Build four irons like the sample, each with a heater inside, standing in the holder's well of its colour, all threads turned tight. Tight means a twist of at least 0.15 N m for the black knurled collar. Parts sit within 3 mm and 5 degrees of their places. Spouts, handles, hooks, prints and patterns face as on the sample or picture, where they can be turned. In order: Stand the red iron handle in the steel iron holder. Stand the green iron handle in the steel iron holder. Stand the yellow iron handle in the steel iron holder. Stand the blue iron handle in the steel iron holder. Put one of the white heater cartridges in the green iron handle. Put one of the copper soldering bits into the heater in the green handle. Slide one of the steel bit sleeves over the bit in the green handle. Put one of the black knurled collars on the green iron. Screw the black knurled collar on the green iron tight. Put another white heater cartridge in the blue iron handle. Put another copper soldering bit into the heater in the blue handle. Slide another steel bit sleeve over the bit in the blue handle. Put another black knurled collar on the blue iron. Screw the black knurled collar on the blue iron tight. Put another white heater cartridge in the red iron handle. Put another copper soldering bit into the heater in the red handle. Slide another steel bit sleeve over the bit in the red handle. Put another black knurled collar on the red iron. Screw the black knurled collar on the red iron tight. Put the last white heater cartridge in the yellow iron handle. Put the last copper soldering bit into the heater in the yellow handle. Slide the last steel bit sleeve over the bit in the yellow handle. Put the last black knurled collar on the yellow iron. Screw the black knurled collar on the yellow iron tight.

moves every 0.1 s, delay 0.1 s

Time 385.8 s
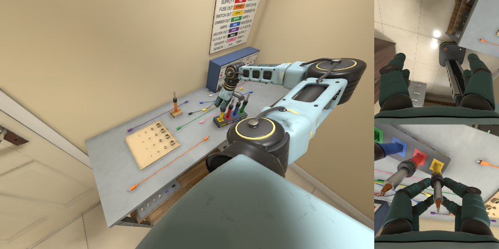C549 R551622384492600506437500422018t518484631i519518631m481507627r481494627e590542317 L393573227500600500562500579112t519566631i519434631m481434631r481566631e404531152 E448550

Rt500507498i500489496r500502499
R500499499500499500500t500502499i500496499m500499500r500501500
R500499499500498500500t500499500i500501500m500501500r500499500
Rt500497500i500503500m500503500r500497500
R500499498500497500500t500495500i500505500m500505500r500495500
R499499497500487500500t500494500i500506500m500510502r500489502
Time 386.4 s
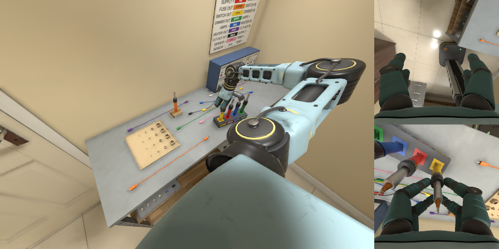C549 R551622384492600506439500421024t518481631i519521631m481510628r481491628e590542317 L393573227500600500562500579112t519566631i519434631m481434631r481566631e404531152 E448550

R498499495500474500500t500496500i500502500m500510503r500489503
R498499493500457500500t500499500m500509503r500490503
R498499491500445500500i500498500m500506502
R499499490500438500500r500496501e500505501
